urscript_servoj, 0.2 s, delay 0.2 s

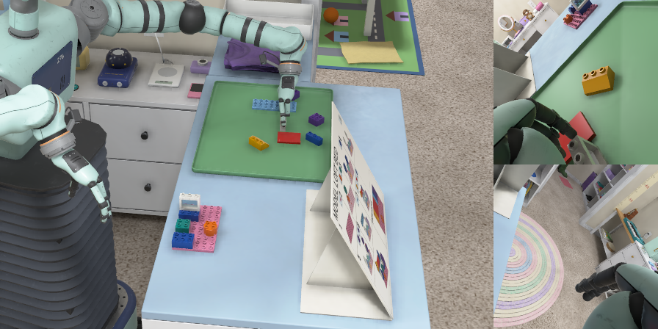R joints 111 117 -84 133 -126 90 -143, 413 -390 272, 0 0 -100, 93 -38 0, 81, tips 13 -10 103, 18 89 104, 3 90 105. L joints 65 63 -54 50 147 -88 -58, 587 392 40, 0 0 -100, -28 96 0, 42, tips 12 -2 104, 12 -76 105, 5 -37 62. Torso joints 201. Base. Camera 1026 -1397 1204, -23 77 -59, 95 31 3
servoj([1.9444, 2.0476, -1.4729, 2.3129, -2.1933, 1.5767, -2.4923]) # right
rq_move(0) # right
set_thumb([0.013, -0.010, 0.103]) # right
set_index([0.018, 0.089, 0.104]) # right
set_middle([0.003, 0.090, 0.105]) # right
servoj([1.1291, 1.1015, -0.9483, 0.8677, 2.5594, -1.5436, -1.0065]) # left
rq_move(122) # left
set_thumb([0.012, -0.002, 0.104]) # left
set_index([0.012, -0.076, 0.105]) # left
set_middle([0.005, -0.037, 0.062]) # left
set_torso([0.201])
set_base([0.000, 0.000, 0.0000])

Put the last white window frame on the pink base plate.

servoj([1.1257, 1.1045, -0.9481, 0.8766, 2.5564, -1.5376, -1.0050]) # left
rq_move(135) # left
set_thumb([0.012, -0.005, 0.104]) # left
set_index([0.012, -0.071, 0.105]) # left
set_base([0.000, 0.000, -0.0002])
